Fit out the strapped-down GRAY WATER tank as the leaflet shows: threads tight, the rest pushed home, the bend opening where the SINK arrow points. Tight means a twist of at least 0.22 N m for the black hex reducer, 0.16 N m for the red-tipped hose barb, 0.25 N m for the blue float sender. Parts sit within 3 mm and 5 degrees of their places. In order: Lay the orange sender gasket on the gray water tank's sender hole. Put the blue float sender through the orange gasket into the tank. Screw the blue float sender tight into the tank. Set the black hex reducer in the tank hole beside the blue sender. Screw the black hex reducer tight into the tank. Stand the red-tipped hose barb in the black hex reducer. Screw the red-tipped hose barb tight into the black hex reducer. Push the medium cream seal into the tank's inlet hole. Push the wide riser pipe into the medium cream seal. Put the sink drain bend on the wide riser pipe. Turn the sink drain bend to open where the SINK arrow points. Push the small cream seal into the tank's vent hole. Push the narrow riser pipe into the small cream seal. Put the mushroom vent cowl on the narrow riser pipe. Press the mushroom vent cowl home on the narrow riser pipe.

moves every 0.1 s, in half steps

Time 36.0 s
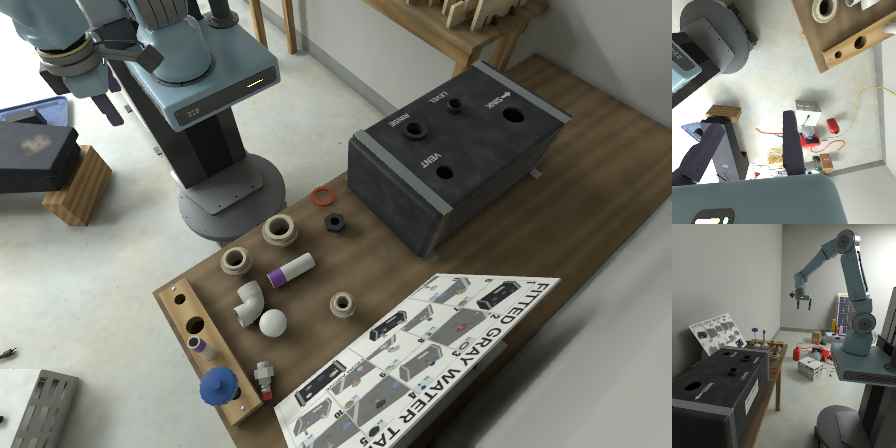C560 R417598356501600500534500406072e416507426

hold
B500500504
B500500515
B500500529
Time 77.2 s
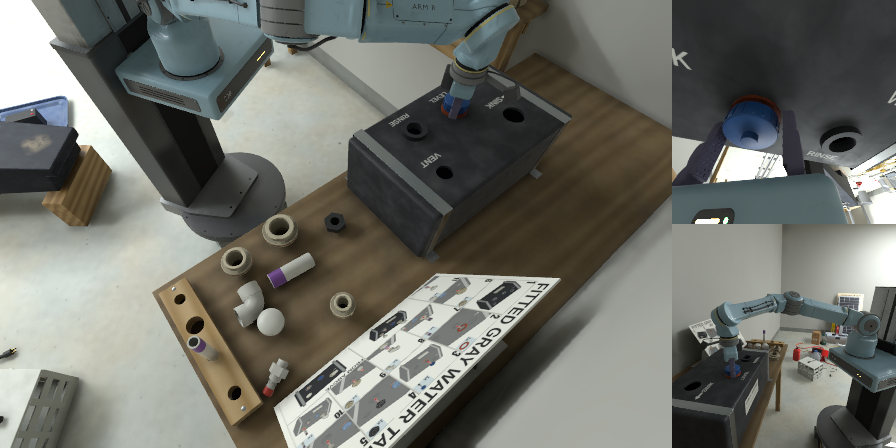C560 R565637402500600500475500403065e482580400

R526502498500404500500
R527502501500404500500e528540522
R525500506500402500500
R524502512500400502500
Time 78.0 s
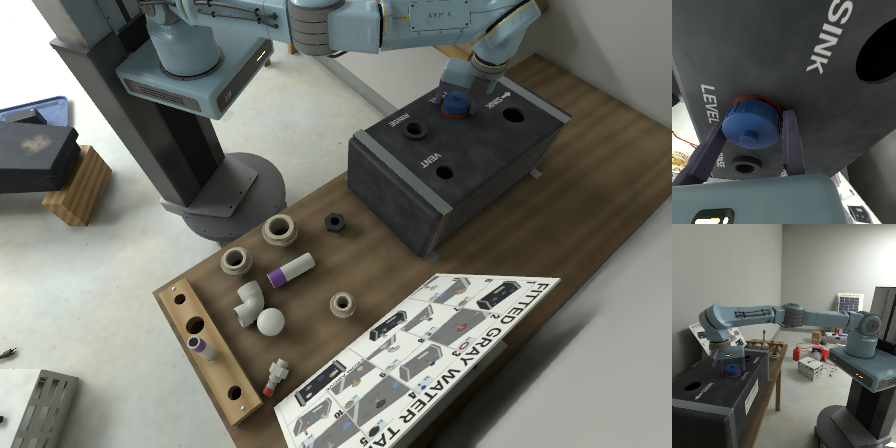C560 R574638407500600500595500469065e492592410

R505500530500390500500e505518505
R499500531500392500500e499520496
R495500527500392500500e494518489
R486500527500390500500e488518480
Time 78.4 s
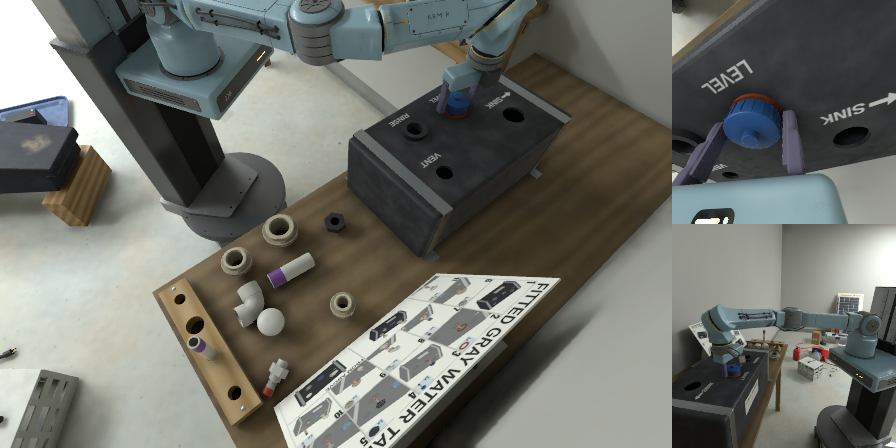C560 R573637413500600500587500549065e492596410

R482500525500390500500e486518476
R479500520500390500500e486524476
R474500515500390500500e483526472
R471500509500390500500e483530472
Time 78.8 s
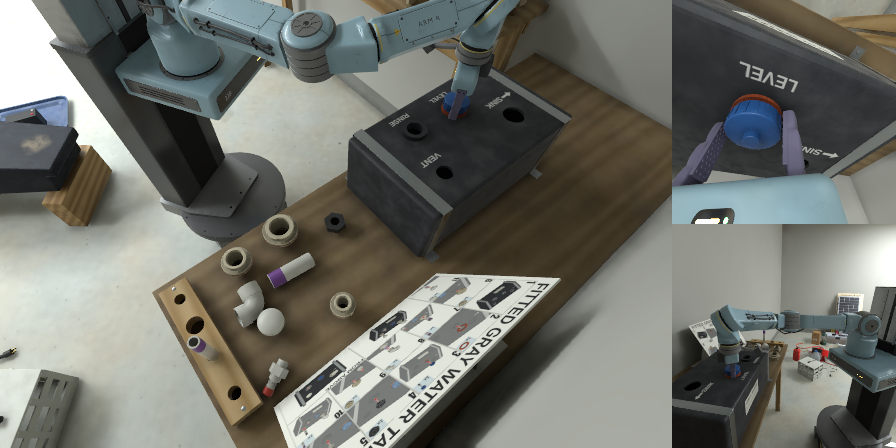C560 R568637417500600500521500598065e489601404

R470500501500388500500
R471502497500392502500e480532477
R472500491500392502500e487536484
R475500484502392500500e485540484
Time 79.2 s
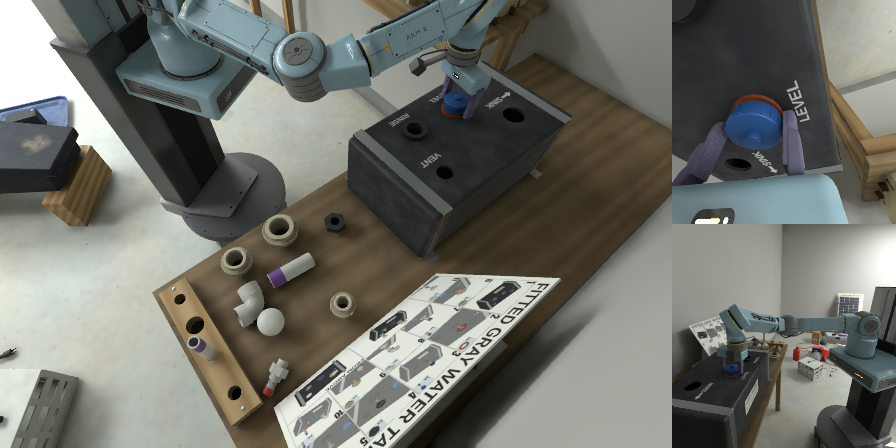C560 R562637416500600500441500581065e485608399

R479500481502402500500e485534486
R489502486500434500500e497520496
R498502490500462500500e500514502
R503500493500484500500
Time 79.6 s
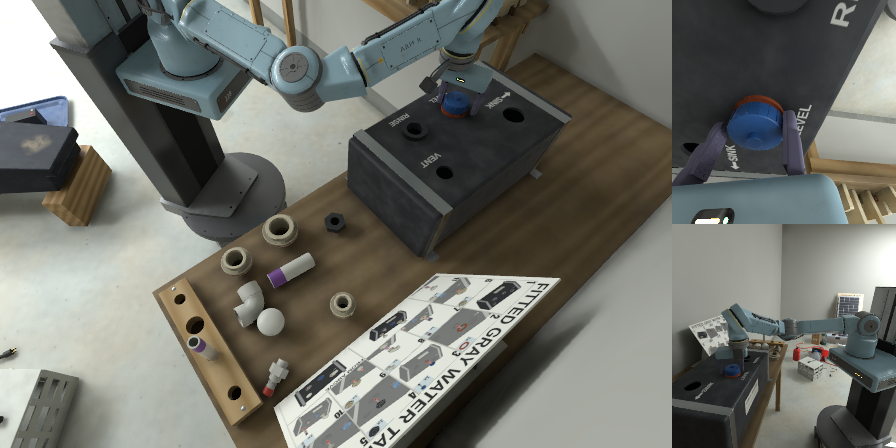C560 R560637413500600500412500548065e483613398

R504500497500496500485
R504500499
hold
hold
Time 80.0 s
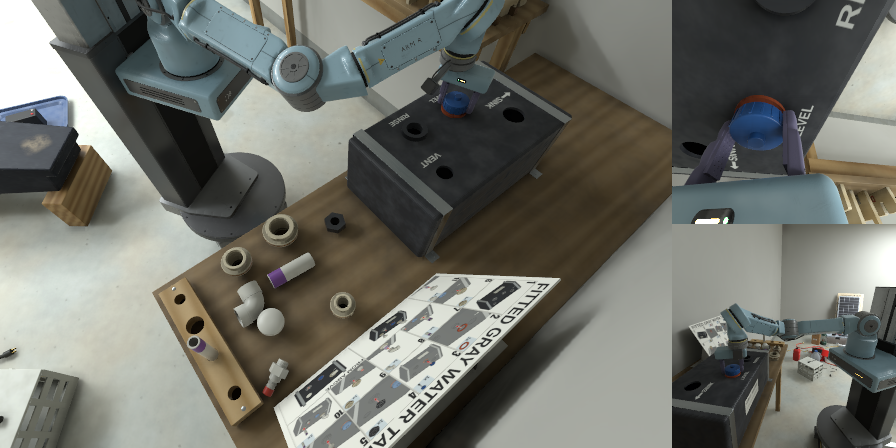C560 R560637413500600500412500548053e484614399

hold
hold
R505500505500526500495
R510500508500554500500
R514500512500576500500e509476507
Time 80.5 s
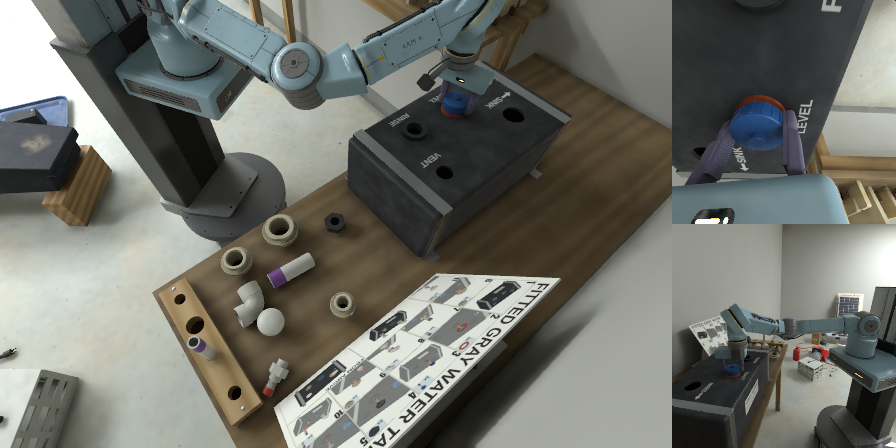C560 R561637414500600500423500564053e484611398

R518500513500592500500e512472510
R524500510498602500500e515466516
R525500506500600500500e517466517
R526500500500600500500e515468518
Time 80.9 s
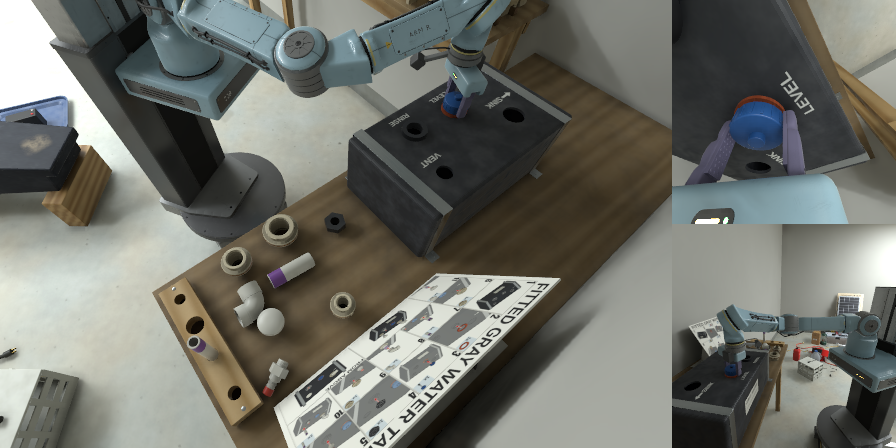C560 R565638417500600500483500599053e486605401

R528500495500602500500
R527500489498600500500
R524500486498598500500e516474524
R521500482498602500500e516482524
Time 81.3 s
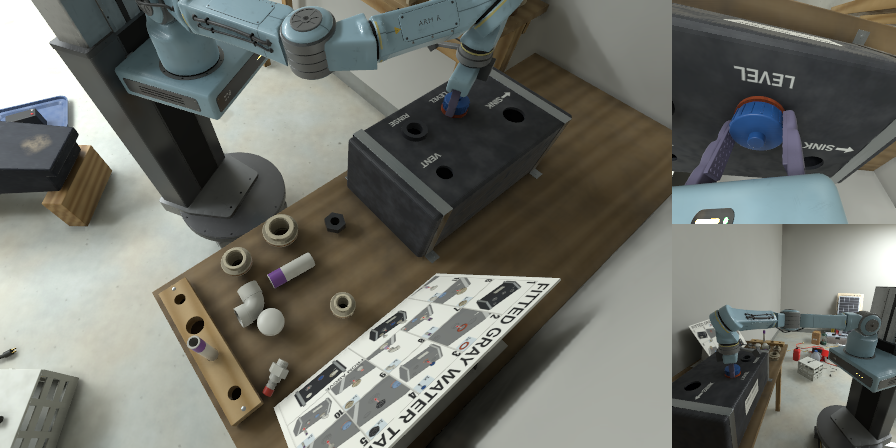C560 R570638416500600501555500583053e489599405

R519500479498602500500
R514500475498600500500
R509500472498600500500
R505500471498600500500
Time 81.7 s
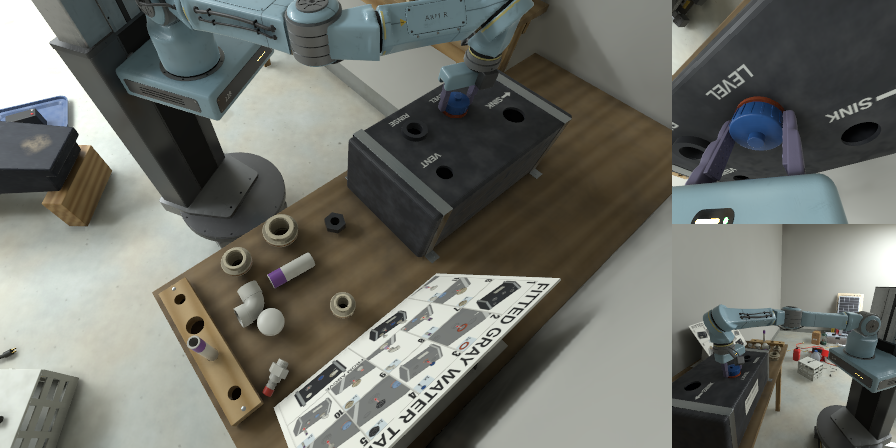C560 R573638412500600501597499523053e491594408

R501500469498602500500e500488502
R495500470498602502500e498492498
R491500471498602502500
R485500474498602502500
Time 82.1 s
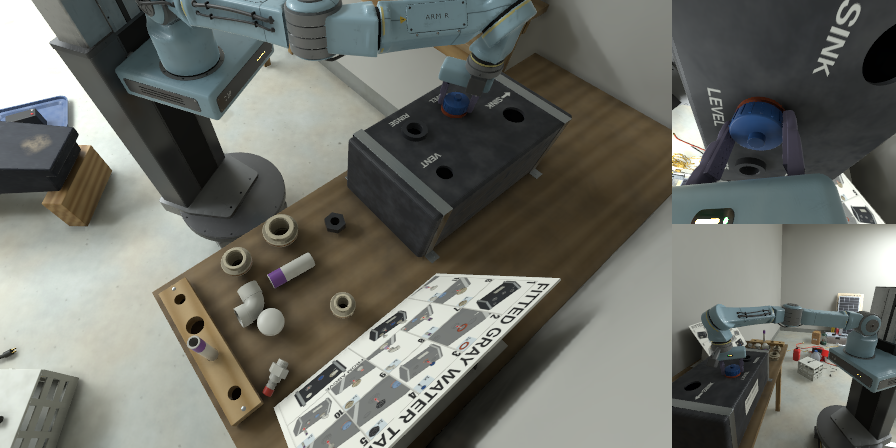C560 R573638407501600500586500449053e490592408

R482500477500600502500
R479500481500600500500
R477498484500602500500
R474498490500602500500e478472475
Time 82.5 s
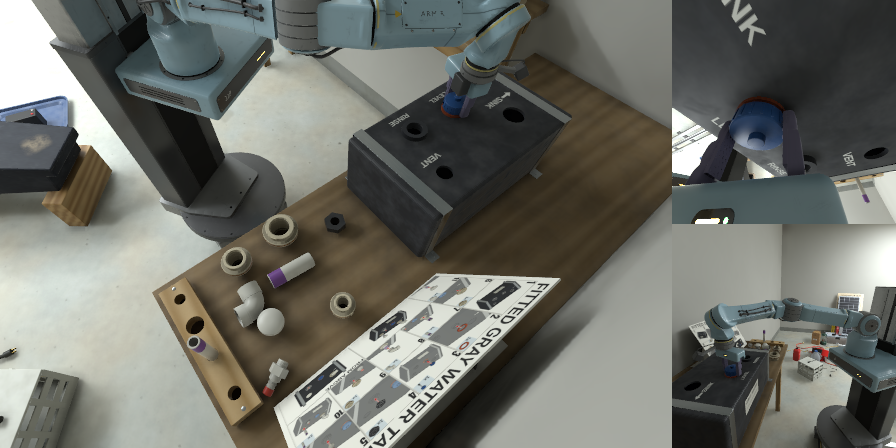C560 R569638404500600500529500404053e487586404

R475498494500602500500e476470478
R474498500500602500500e479464483
R476498504500600500500e480460489
R477498510500600500500e483456497
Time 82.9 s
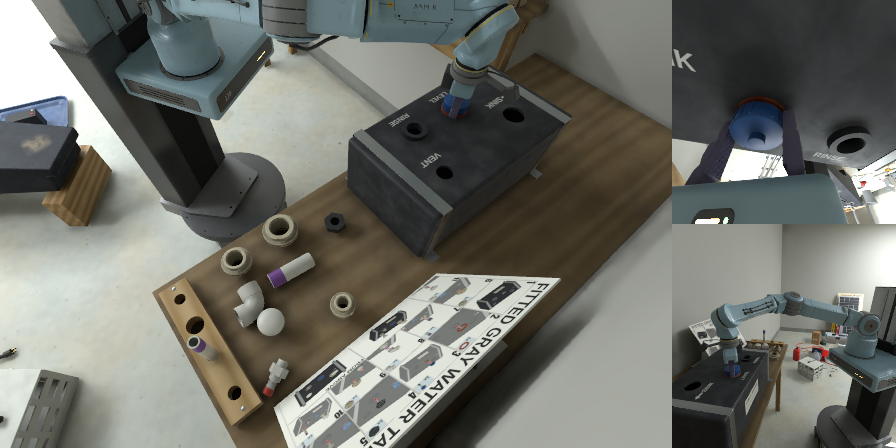C560 R564638404500600500455500411053e482579400

R480498514500602500500e486456502
R485498519500602500500e492458510
R487498520500602500490e494458515
R494498523500600500500e500460522
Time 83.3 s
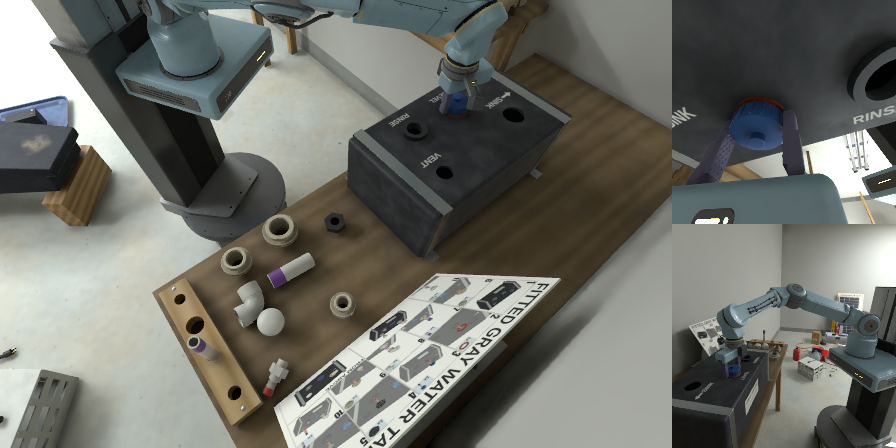C560 R560639407500600500406500467053e480570402

R498498525500598500500e505464528
R504498524498598500500e510468533
R508498523498596500500e514474536
R510498521498582500500
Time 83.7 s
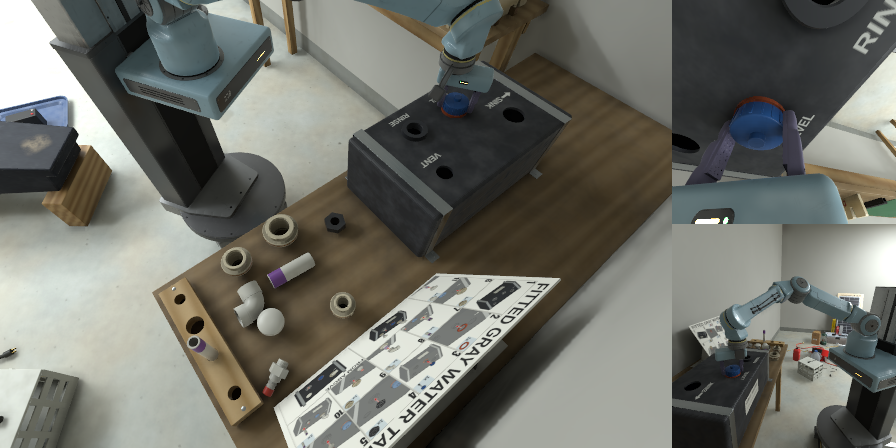C560 R560639412500600500408500539053e482564408

R509498515500558500500
R508498509500532500500
hold
hold
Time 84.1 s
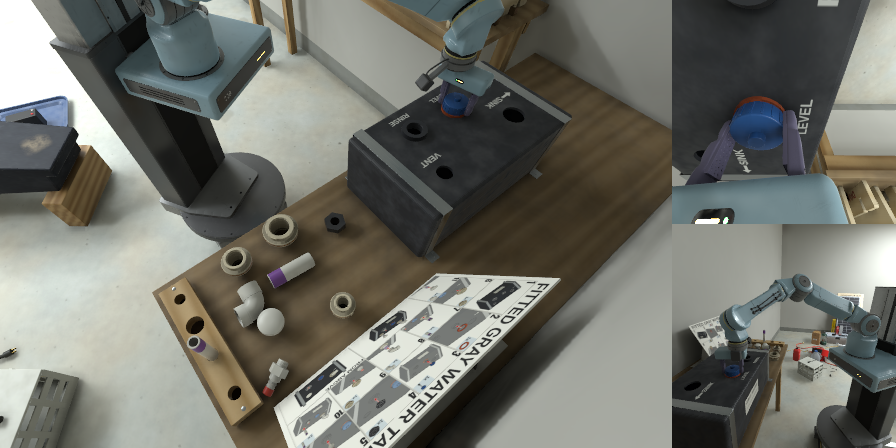C560 R561639413500600500422500563053e483562412

hold
R502498502500498500512
hold
hold
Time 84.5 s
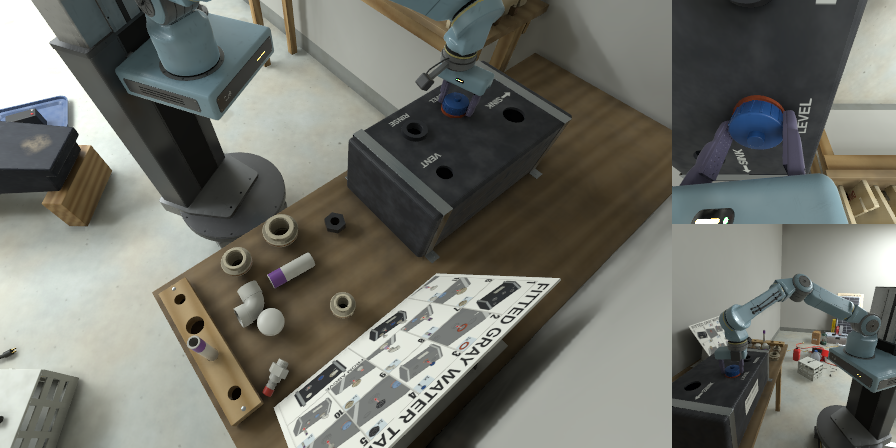C560 R561638414500600500422500563062e483562412

hold
R498498498500488500500
R491498495500466500500
R486500490500442500500
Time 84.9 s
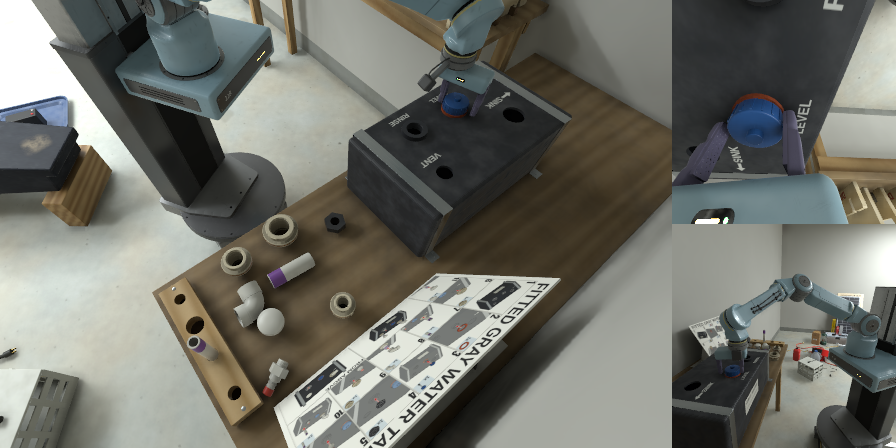C560 R560638414500600500415500553065e483562411

R489502482500420500500
R494502475500408500500e485528462
R497500472500404500500e487534462
R502500475500420500500
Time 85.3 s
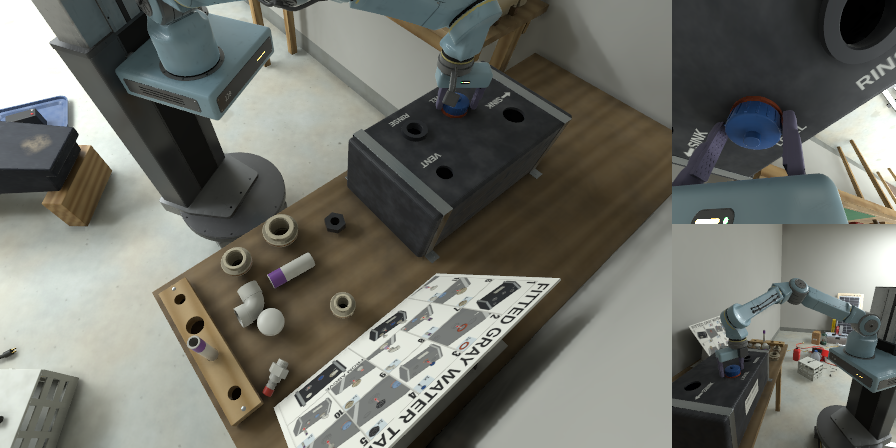C560 R559638409500600500401500490065e480567403

R506500487500446500500
R507500495500470500500
R506500499
R504500501500498500486
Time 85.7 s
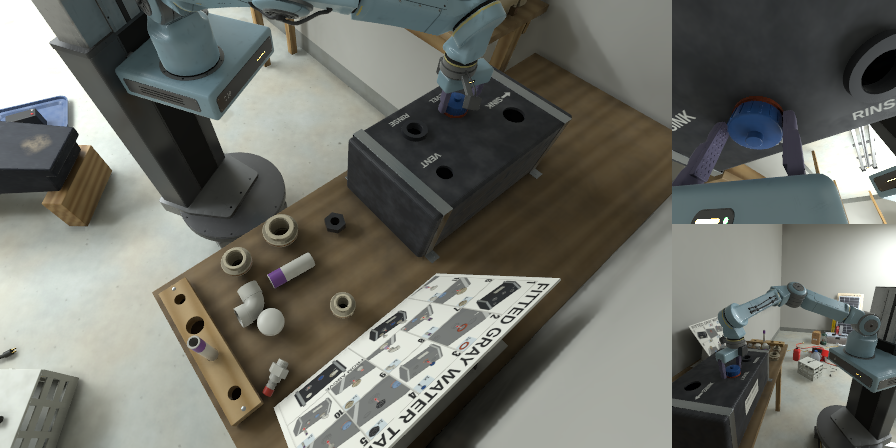C560 R560638407500600500407500463065e480570402

R502500502
hold
hold
R500500502500510500490
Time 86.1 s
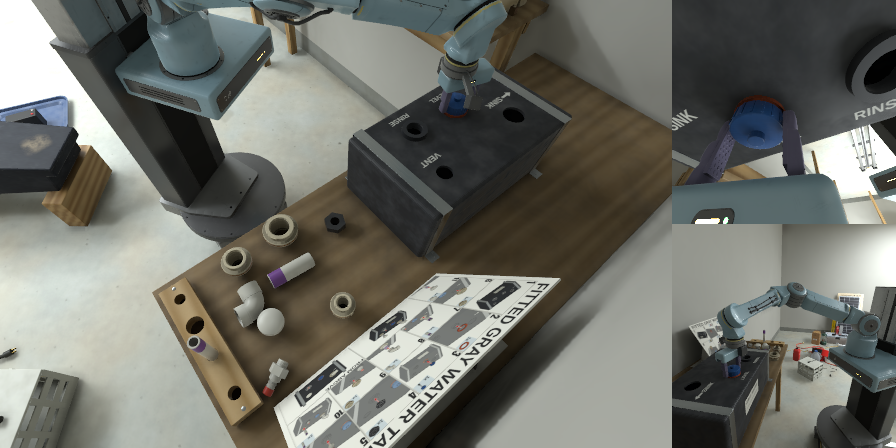C560 R560638407500600500407500463053e480570402

R499500506500528500490
R498500511500546500490e497488507
R498500514500560500500e496494503
R501500516500566500500e501492508
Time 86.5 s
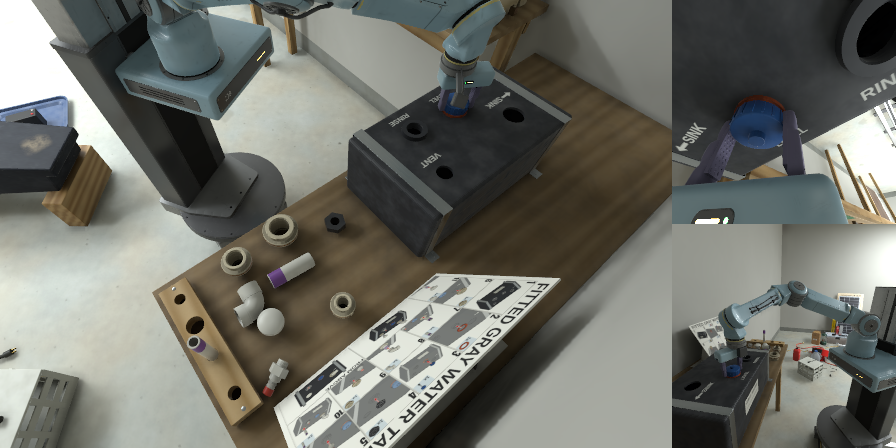C560 R560638409500600500400500492053e480569403

R503500518500574500500e505484517
R505500515500566500500
R504500511500548500500
R503500508500532500500
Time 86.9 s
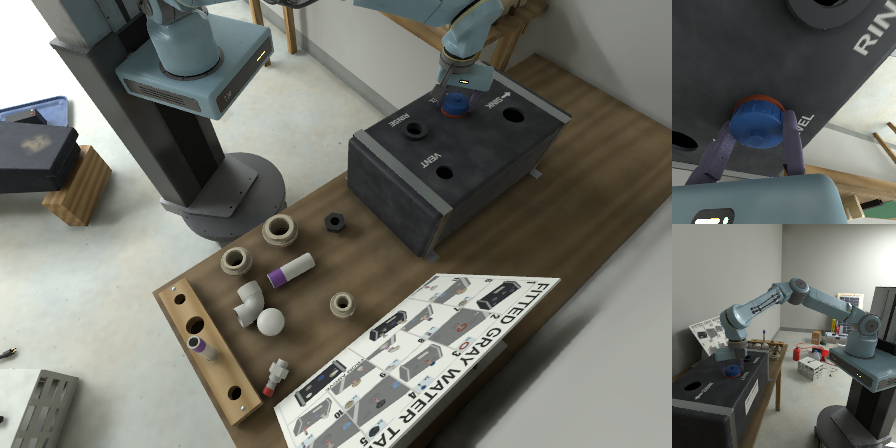C560 R560638412500600500405500531053e481566406

R503500504500518500500
hold
hold
R502500500500508500512
